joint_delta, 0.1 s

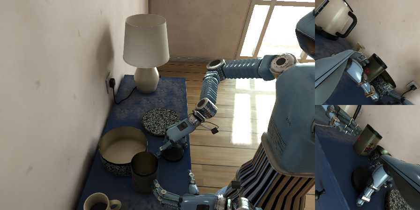R joints 54 50 -67 121 20 -59 62, 502 -9 14, 0 0 -100, 87 49 0, 73, tips 16 23 127, 16 156 127, 7 69 82, -9 63 72, -21 60 63. L joints -9 34 -11 120 0 -9 116, 499 171 85, 42 -90 -10, -91 -42 0, 108, tips 16 -23 126, 25 -155 127, 7 -155 127, -11 -156 122, -28 -156 103. Torso joints 349. Camera 543 591 776, 4 -77 -64, -100 -7 2

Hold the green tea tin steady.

R500499499498501501499499t500501499i500500500m500500500r500500500l501500500 L504476522495494480494500i500500500
